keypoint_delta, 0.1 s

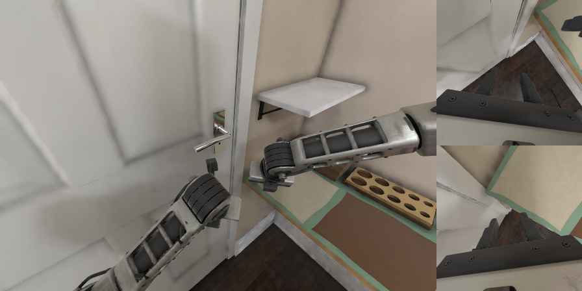R 152 405 380, 10 87 49, 98 0 -20, 46. L 3 405 280, 10 87 49, 98 0 -20, 46. Base. Head 0 34. Camera 509, 0 56 83, 100 0 0

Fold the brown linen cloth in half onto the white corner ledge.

R502500500 L501500500 B505500458 E501500
